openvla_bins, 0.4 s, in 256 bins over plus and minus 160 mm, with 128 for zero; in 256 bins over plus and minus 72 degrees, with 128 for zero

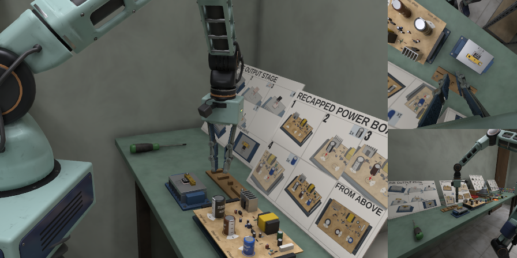R 71 92 1017, -1 94 33, -94 -12 32, 19. Base. Camera 522, 1 -94 -34

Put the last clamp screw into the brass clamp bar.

148 130 124 129 55 102 36 128 128 128
